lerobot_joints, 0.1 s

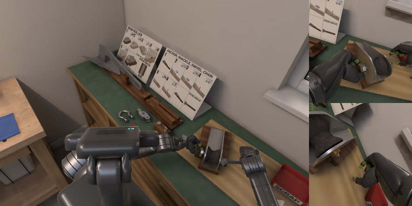R joints 62 31 -63 91 38 -60 18, 604 -102 84, 25 -11 -96, 82 56 14, 18, tips 15 24 124, 15 70 126, 7 44 74, -10 41 66, -22 39 59. L joints 21 25 -31 118 14 -62 86, 503 70 85, 31 -70 -65, -91 -41 1, 10, tips 15 -30 124, 15 -64 126, 7 -46 62, -10 -43 56, -22 -42 51. Torso joints 297. Base. Camera -58 -176 941, 51 52 -69, 72 -69 1
{"right_j1.pos": 61.9, "right_j2.pos": 30.6, "right_j3.pos": -62.7, "right_j4.pos": 90.7, "right_j5.pos": 37.9, "right_j6.pos": -60.3, "right_j7.pos": 18.2, "right_grip.pos": 19, "right_thumb_x.pos": 15.1, "right_thumb_y.pos": 23.5, "right_thumb_z.pos": 124.2, "right_index_x.pos": 15.5, "right_index_y.pos": 69.8, "right_index_z.pos": 125.6, "right_middle_x.pos": 6.5, "right_middle_y.pos": 43.9, "right_middle_z.pos": 74.1, "right_ring_x.pos": -10.0, "right_ring_y.pos": 40.7, "right_ring_z.pos": 65.8, "right_little_x.pos": -21.6, "right_little_y.pos": 39.1, "right_little_z.pos": 59.3, "left_j1.pos": 20.9, "left_j2.pos": 25.3, "left_j3.pos": -31.0, "left_j4.pos": 117.9, "left_j5.pos": 13.7, "left_j6.pos": -62.4, "left_j7.pos": 85.7, "left_grip.pos": 10, "left_thumb_x.pos": 15.2, "left_thumb_y.pos": -30.3, "left_thumb_z.pos": 124.1, "left_index_x.pos": 15.1, "left_index_y.pos": -64.1, "left_index_z.pos": 125.8, "left_middle_x.pos": 6.6, "left_middle_y.pos": -45.6, "left_middle_z.pos": 62.1, "left_ring_x.pos": -10.5, "left_ring_y.pos": -43.3, "left_ring_z.pos": 55.6, "left_little_x.pos": -22.1, "left_little_y.pos": -42.0, "left_little_z.pos": 51.0, "t1.pos": 296.9, "forward.pos": 0.0, "left.pos": 0.0, "turn_left.pos": 0.0}

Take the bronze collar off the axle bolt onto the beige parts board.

{"right_j1.pos": 61.6, "right_j2.pos": 30.8, "right_j3.pos": -59.4, "right_j4.pos": 89.4, "right_j5.pos": 46.9, "right_j6.pos": -60.2, "right_j7.pos": 18.2, "right_grip.pos": 21, "right_thumb_x.pos": 15.2, "right_thumb_y.pos": 23.2, "right_thumb_z.pos": 124.2, "right_index_x.pos": 15.4, "right_index_y.pos": 71.0, "right_index_z.pos": 125.6, "right_middle_x.pos": 6.5, "right_middle_y.pos": 43.9, "right_middle_z.pos": 74.1, "right_ring_x.pos": -10.1, "right_ring_y.pos": 40.7, "right_ring_z.pos": 65.2, "right_little_x.pos": -21.4, "right_little_y.pos": 39.2, "right_little_z.pos": 59.3, "left_j1.pos": 20.8, "left_j2.pos": 25.5, "left_j3.pos": -30.9, "left_j4.pos": 118.0, "left_j5.pos": 13.8, "left_j6.pos": -62.3, "left_j7.pos": 85.7, "left_grip.pos": 0, "left_thumb_x.pos": 16.2, "left_thumb_y.pos": -44.0, "left_thumb_z.pos": 120.1, "left_index_x.pos": 17.5, "left_index_y.pos": -49.6, "left_index_z.pos": 121.6, "left_middle_x.pos": 6.6, "left_middle_y.pos": -45.7, "left_middle_z.pos": 61.9, "left_ring_x.pos": -10.7, "left_ring_y.pos": -43.7, "left_ring_z.pos": 55.3, "left_little_x.pos": -21.7, "left_little_y.pos": -41.9, "left_little_z.pos": 50.9, "t1.pos": 297.0, "forward.pos": 0.0, "left.pos": 0.2, "turn_left.pos": 0.0}
